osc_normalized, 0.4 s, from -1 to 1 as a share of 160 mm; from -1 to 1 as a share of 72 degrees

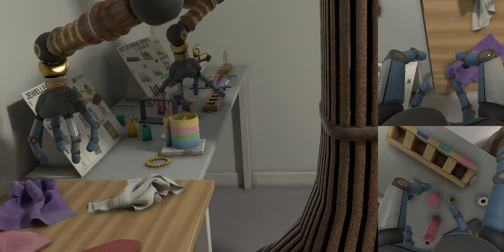R 472 -462 56, -9 -24 -97, 32 91 -26, 71, tips 0 -46 177, 146 0 157, 0 45 176, -146 0 157. L 706 348 123, 0 0 -100, -62 79 0, 104, tips 0 62 178, 62 0 179, 0 -62 179, -62 0 178. Base. Camera 173 1620 566, 14 -95 -29, -99 -12 -9

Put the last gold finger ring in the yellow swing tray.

[0.046, 0.181, -0.142, 0.160, -0.071, -0.130, 0.47, 0.000, 0.044, -0.054, 0.000, 0.000, 0.000, 0.000, -0.030, -0.040, 0.000, 0.000, 0.000, -0.001, 0.000, 0.000, 0.000, 0.000, 0.000, -0.07, 0.000, 0.000, 0.000, 0.000, 0.000, 0.000, 0.000, 0.000, 0.000, 0.000, 0.000, 0.000, 0.000, 0.000, 0.000]
